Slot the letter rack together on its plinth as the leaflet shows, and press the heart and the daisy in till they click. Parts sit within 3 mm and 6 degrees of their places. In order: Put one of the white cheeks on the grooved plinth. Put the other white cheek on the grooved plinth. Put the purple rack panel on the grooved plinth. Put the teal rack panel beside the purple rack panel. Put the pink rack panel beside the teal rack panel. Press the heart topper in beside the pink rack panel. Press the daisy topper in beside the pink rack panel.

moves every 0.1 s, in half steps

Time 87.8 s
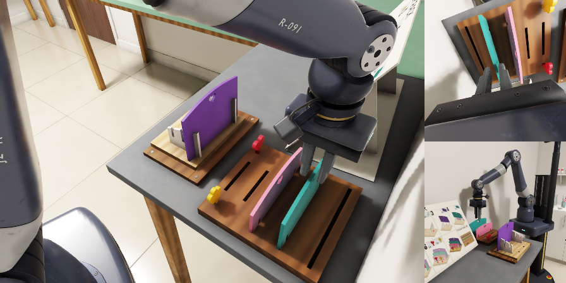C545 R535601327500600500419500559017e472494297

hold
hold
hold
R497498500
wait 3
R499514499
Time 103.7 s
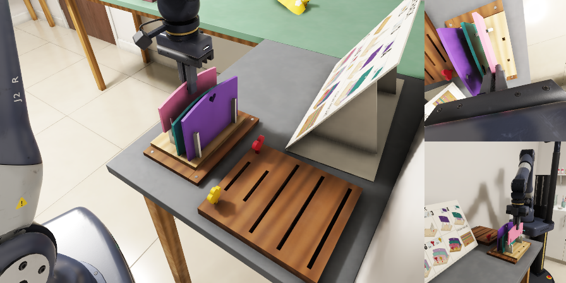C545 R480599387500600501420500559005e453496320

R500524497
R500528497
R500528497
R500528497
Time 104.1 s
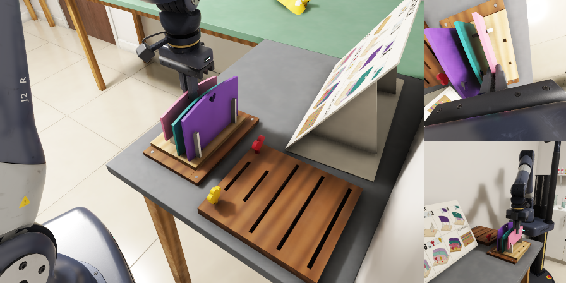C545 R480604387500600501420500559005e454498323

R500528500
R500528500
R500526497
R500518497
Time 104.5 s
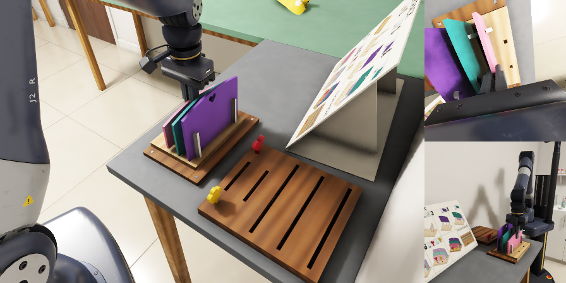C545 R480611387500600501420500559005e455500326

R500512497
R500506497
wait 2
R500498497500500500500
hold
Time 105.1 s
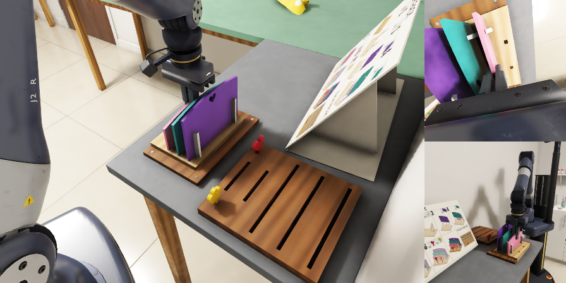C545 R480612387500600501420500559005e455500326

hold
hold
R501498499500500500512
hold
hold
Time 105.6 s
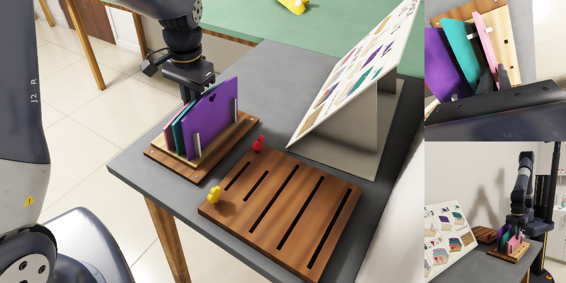C545 R480612387500600501420500559017e455500326

hold
R499492499
R499472499
R500450497
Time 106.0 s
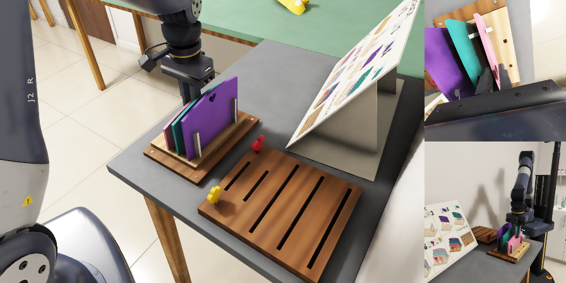C545 R480610388500600501420500559017e455500325

R500434497
R503424497
R506420497
R518430487499500501500
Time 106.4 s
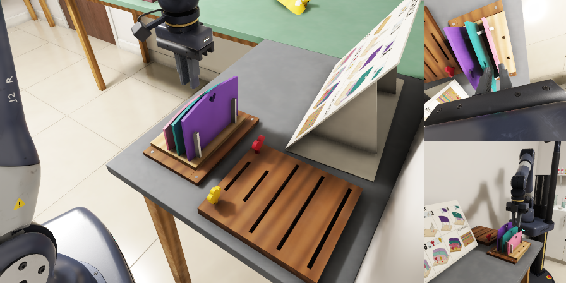C545 R481592387500600501419500559017e452495318

R543452470
R569476455
R579500448
R581518445
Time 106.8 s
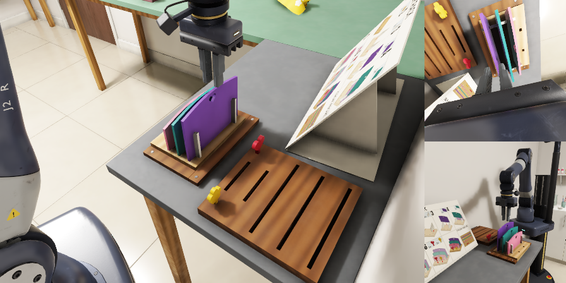C545 R496589378500600501419499559017e455494313

R579532448
R576544451
R570558454
R557566461
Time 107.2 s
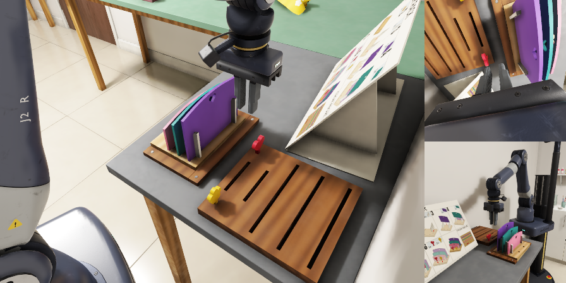C545 R512600368499600500419499559017e464496313

R543572470
R525566480
R511552489
R504530496
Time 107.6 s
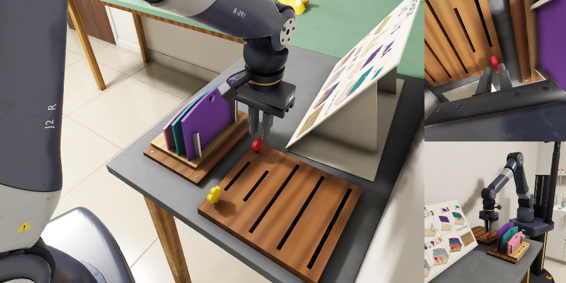C545 R517613364500600500419500559017e472501317

hold
hold
R499498499
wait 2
R499516499
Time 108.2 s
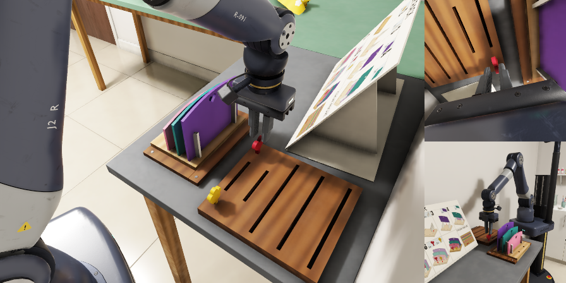C545 R517614364500600500419500559017e472502317

R496532499501500499500
R496534499
R499524499
R501512499
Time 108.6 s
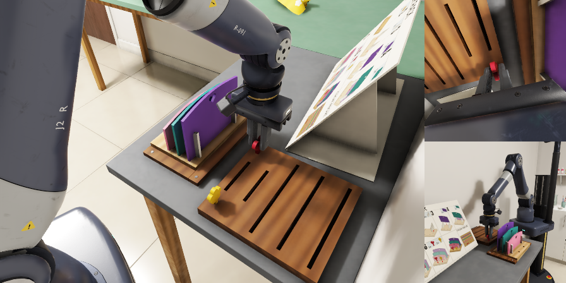C545 R517620365501600501419500559017e474504320

R500504497
hold
hold
R500498500500500500483
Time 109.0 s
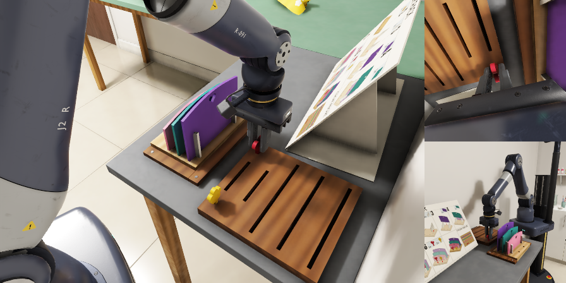C545 R517621364501600501419500559017e475504320

hold
hold
hold
R500496497
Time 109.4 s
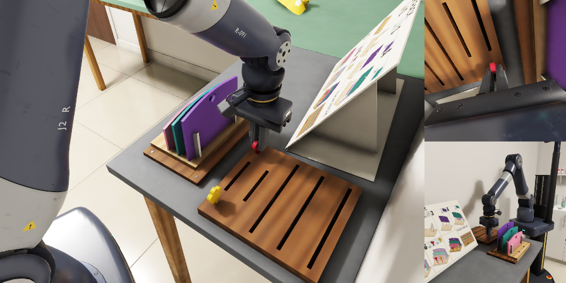C545 R517621365501600501419500559008e475504320

R500480497
R499460499
R497436500500500497500
R494418506500500494500
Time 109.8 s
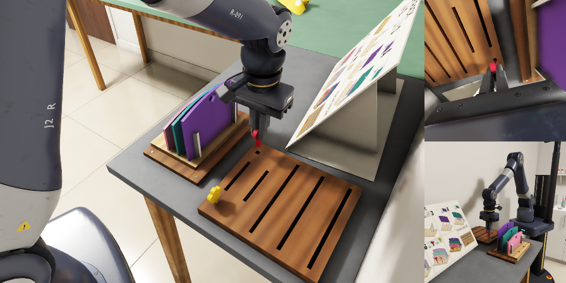C545 R516610365502600501420501559007e471501317

R486408511500500494500
R476406519500500494500
R466410529498500493500
R455422537498500493500
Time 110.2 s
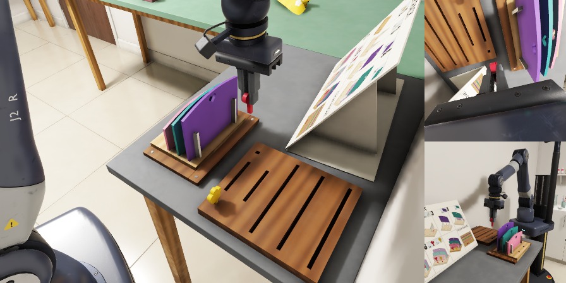C545 R510591370507600500420506559007e461494311

R445436547501500493500
R436448555501500493500
R431470559500500494500
R427486563500498494500
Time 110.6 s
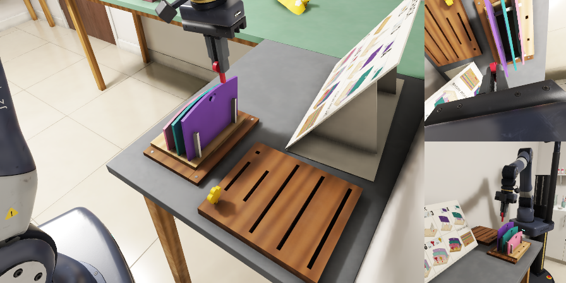C545 R496582383513599501420510559007e453493312

R430510560500500494500
R433530557500500494500
R440552550501500493500
R448570542501500493500
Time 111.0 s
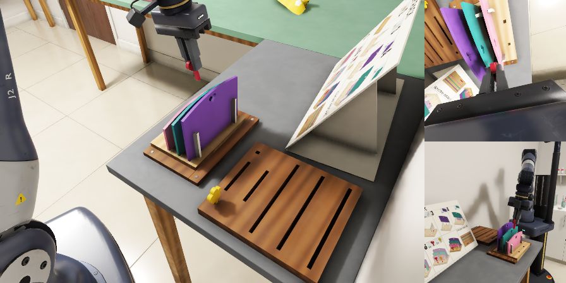C545 R483588394517599500421513559007e449496320

R461584532501500493500
R473588522503500494500
R482588513501500496500
R490578507500498494500
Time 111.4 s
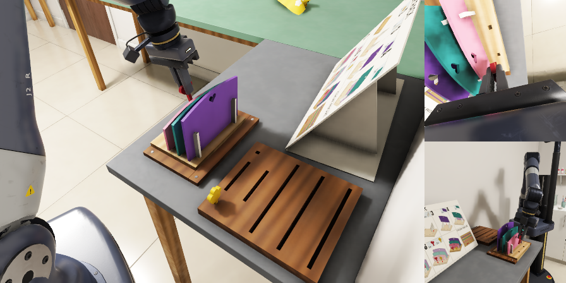C545 R476609400522598500421517559007e448502331

R497556503
R499536499501500499500
R500516497
hold
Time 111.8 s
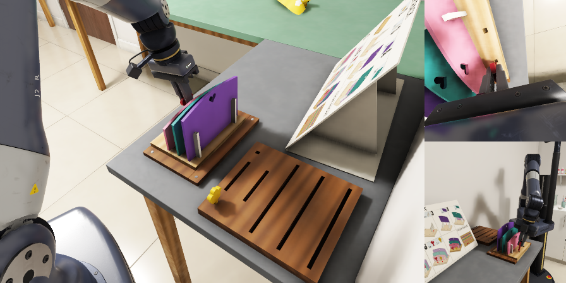C545 R476616400523597501422518559007e448506336

R500498497
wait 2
R500504497501500499500
R499508499
R499508499
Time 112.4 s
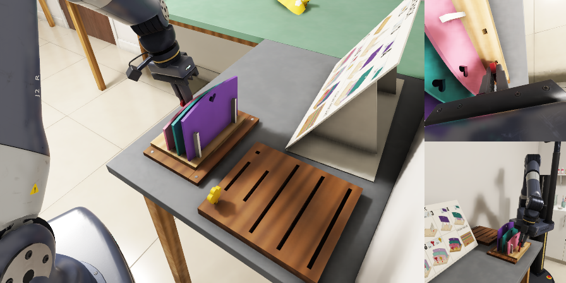C545 R476617400524597501422518559007e448506336

R499504499
R499502499
R497500497
R497500497
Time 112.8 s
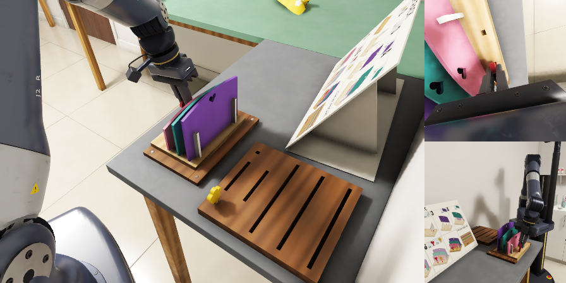C545 R475618400524597501422518559007e448506337

R497500497
R500502497500500508500
R503502497500500520500
R507502498500500523500
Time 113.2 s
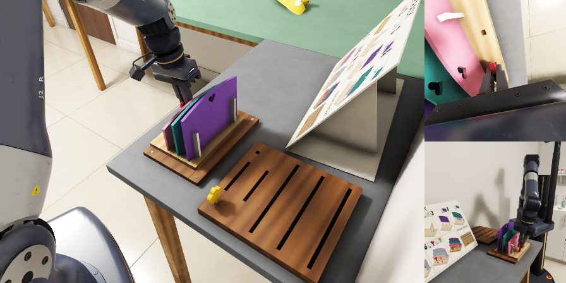C545 R476619400515599501420512559007e450506337

R507502498502500521500
R507502498500500520500
R507504498500500520500
R506506497
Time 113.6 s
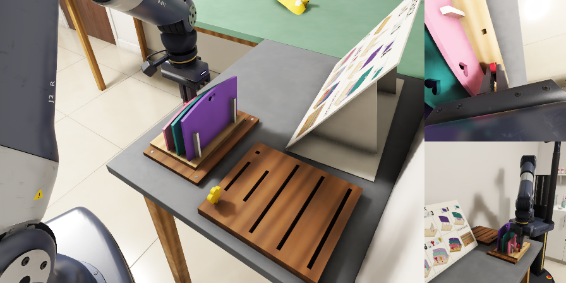C545 R477620400501600501419500559007e455508337

R503510497501500504500
R501512499
R501516499
hold
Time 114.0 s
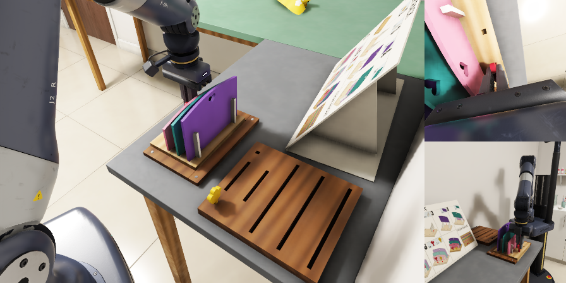C545 R477620400500600502419499559007e456508337

hold
R503510497
R503506497
R503502497
R503498497
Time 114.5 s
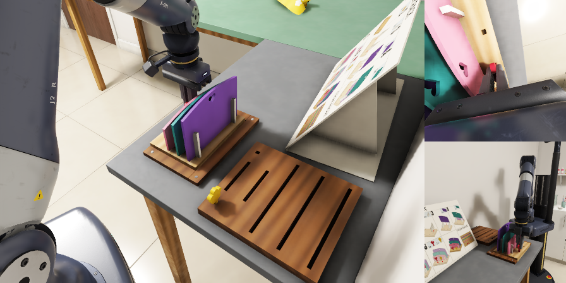C545 R477620400500600501419499559007e456508337

R501496499
hold
hold
R501496499500498500510
hold
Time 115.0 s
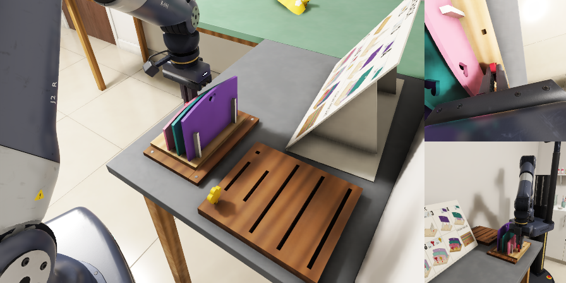C545 R477620400500600501419499559007e456508337

R500498497501500499500
hold
R499486499500500500500
R500462497
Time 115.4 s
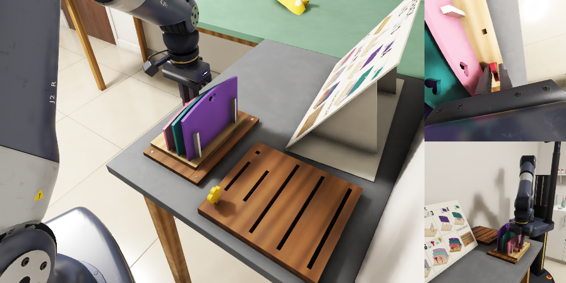C545 R477619400501600501419500559017e456508337

R500436497
R501416496
R505406480
R511408455
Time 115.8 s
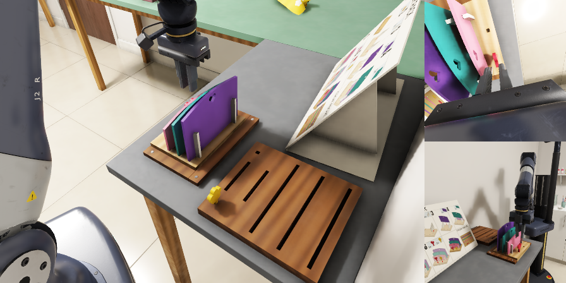C545 R478602398501600502419500559017e453501328

R515426431
R517448411
R520468399499500501500
R523484394
